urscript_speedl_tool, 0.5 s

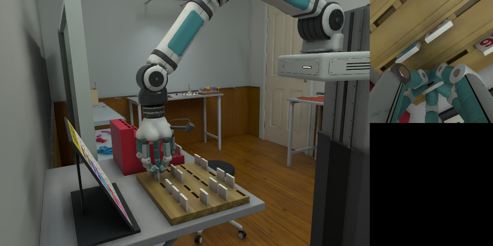R -88 289 733, 0 100 0, -91 0 -42, 11, tips 0 -12 144, 12 -6 145, 7 12 146, -8 12 145, -12 -6 145. Camera 324, -1 22 98, 100 3 0

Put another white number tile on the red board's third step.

speedl(in_tool([-0.032, -0.029, -0.144, -0.01, 0.04, 0.00]), a=5)
rq_move(255)
set_thumb([0.000, -0.003, 0.002])
set_index([0.004, -0.002, 0.003])
set_middle([0.003, 0.003, 0.003])
set_ring([-0.002, 0.004, 0.003])
set_little([-0.005, -0.002, 0.003])
